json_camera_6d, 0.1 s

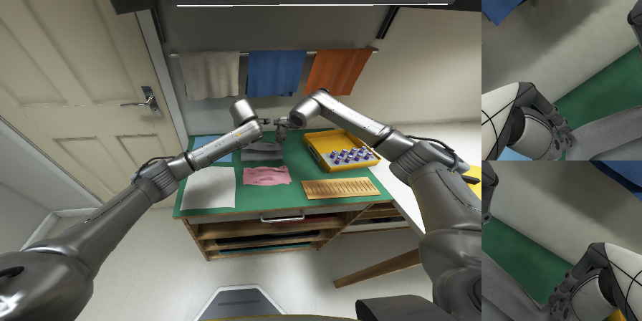R 182 -104 768, -6 67 74, -3 -74 67, 0, tips 17 39 132, 24 49 134, 8 50 135, -11 52 132. L 19 -98 759, 3 68 73, 10 72 -68, 0, tips 18 -48 132, 25 -61 137, 6 -56 134, -12 -51 132. Base. Head -4 45. Camera 563, 0 -70 -72
{"right": {"position": [0.182, -0.104, 0.768], "rotation": [-0.998, -0.021, -0.065, -0.028, -0.743, 0.669], "gripper": 0.000, "thumb": [0.017, 0.039, 0.132], "index": [0.024, 0.049, 0.134], "middle": [0.008, 0.050, 0.135], "ring": [-0.011, 0.052, 0.132]}, "left": {"position": [0.019, -0.098, 0.759], "rotation": [0.995, -0.090, 0.044, 0.096, 0.723, -0.684], "gripper": 0.000, "thumb": [0.018, -0.048, 0.132], "index": [0.025, -0.061, 0.137], "middle": [0.006, -0.056, 0.134], "ring": [-0.012, -0.051, 0.132]}, "base": [0.000, 0.000, 0.000], "head": [-0.064, 0.792]}

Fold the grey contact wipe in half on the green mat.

{"right": {"position": [0.181, -0.104, 0.784], "rotation": [-0.998, -0.022, -0.065, -0.027, -0.746, 0.666], "gripper": 0.000, "thumb": [0.019, 0.065, 0.121], "index": [0.019, 0.034, 0.126], "middle": [0.006, 0.042, 0.130], "ring": [-0.011, 0.052, 0.132]}, "left": {"position": [0.019, -0.098, 0.775], "rotation": [0.995, -0.091, 0.043, 0.096, 0.726, -0.681], "gripper": 0.000, "thumb": [0.021, -0.074, 0.119], "index": [0.021, -0.036, 0.126], "middle": [0.006, -0.049, 0.131], "ring": [-0.012, -0.051, 0.132]}, "base": [0.000, 0.000, 0.000], "head": [-0.064, 0.792]}
